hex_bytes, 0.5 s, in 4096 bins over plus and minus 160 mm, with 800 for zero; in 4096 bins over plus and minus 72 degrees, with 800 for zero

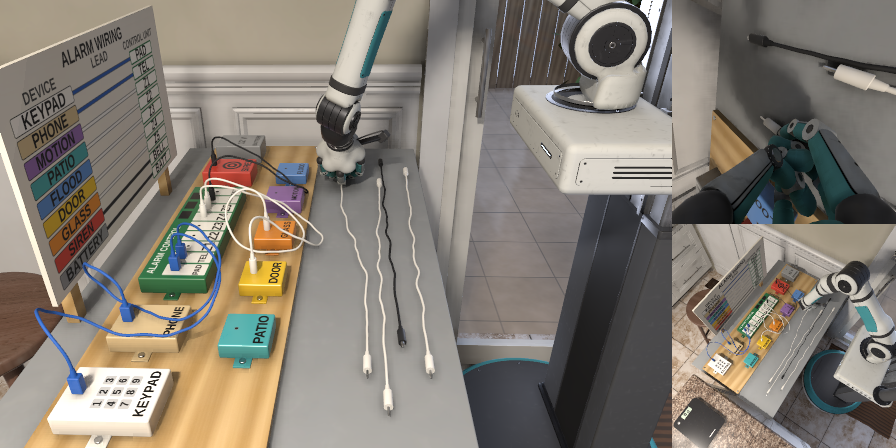R 7 523 1169, 3 79 62, -62 50 -61, 17, tips 0 32 88, 7 -3 143, -4 -9 126, -5 5 144, 18 5 103. Base. Camera 1377, -1 49 87, 100 1 0

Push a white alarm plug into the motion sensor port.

800800800800800800DD08008008007B480C7BF8008008008177C37CC800800800800800800
